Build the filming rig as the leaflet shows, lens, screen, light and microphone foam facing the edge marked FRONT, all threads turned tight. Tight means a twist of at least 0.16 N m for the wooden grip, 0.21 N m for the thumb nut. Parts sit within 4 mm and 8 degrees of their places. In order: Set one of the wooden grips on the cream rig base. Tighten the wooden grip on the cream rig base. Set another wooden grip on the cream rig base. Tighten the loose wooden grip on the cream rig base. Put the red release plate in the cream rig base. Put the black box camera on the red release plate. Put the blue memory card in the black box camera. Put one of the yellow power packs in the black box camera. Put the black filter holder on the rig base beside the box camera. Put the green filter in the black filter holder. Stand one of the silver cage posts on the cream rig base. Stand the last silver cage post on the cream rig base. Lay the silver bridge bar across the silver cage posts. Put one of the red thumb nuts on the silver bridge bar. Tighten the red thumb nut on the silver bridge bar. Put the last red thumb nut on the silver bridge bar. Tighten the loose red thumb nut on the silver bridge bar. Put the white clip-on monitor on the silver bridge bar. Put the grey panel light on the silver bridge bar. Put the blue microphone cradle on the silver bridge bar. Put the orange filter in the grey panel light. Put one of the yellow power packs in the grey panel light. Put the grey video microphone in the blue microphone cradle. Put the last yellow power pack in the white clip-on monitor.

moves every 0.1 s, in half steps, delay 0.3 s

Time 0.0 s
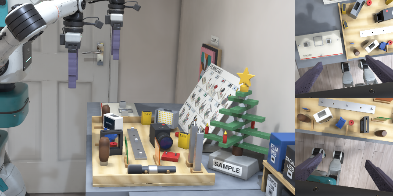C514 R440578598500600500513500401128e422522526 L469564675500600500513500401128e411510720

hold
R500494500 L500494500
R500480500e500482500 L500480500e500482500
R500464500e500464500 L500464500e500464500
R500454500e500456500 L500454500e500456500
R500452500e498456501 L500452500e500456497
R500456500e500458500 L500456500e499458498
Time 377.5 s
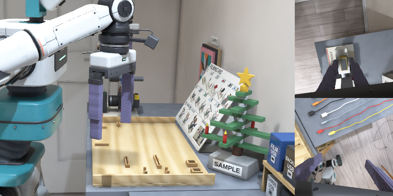C514 R485576472500600500460500408128e428537432 L475578752500600500599500512034e423534704

L502454496500500500536
L508446478
L518452458
L529464431e489488499
L537478405e477490500
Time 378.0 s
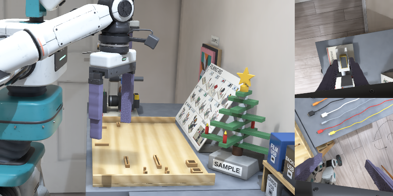C514 R485576472500600500460500408128e428537432 L475573752500600500599500512034e424531703

L536486390e478494502
L532492386e486498501
L525496383e493498501
L521496381
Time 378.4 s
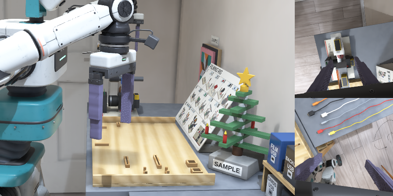C514 R485576472500600500460500408128e428537432 L482564734500600501599500512070e421528703

L515496381
L511496382
L507494383e516498498
L503494381e523500497
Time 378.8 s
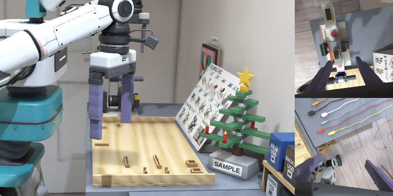C514 R485576472500600500460500408128e428537432 L487563712500600501599500512070e420528703

L498496387
L493496398
L494496421
L495498445
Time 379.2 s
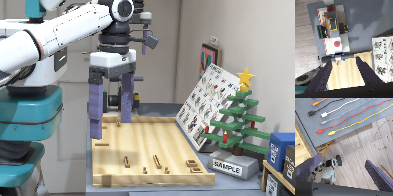C514 R485576472500600500460500408128e428537432 L488561683500600501599500512070e424526702

L498500471
hold
hold
hold
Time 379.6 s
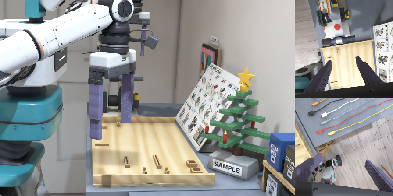C514 R485576472500600500460500408128e428537432 L487561668500600501599500512070e426523700

hold
hold
hold
hold
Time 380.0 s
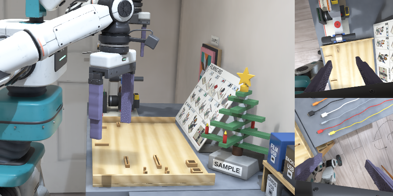C514 R485576472500600500460500408128e428537432 L487561668500600500599500512070e426523700

hold
hold
hold
hold
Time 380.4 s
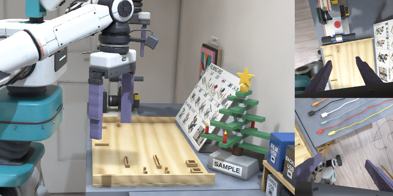C514 R485576472500600500460500408128e428537432 L487561668500600500599500512070e426523700

hold
hold
hold
hold
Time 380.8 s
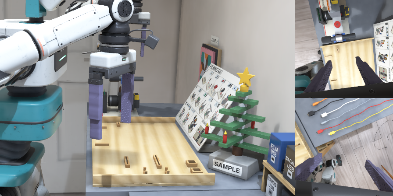C514 R485576472500600500460500408128e428537432 L487561668500600500599500512070e426523700

done
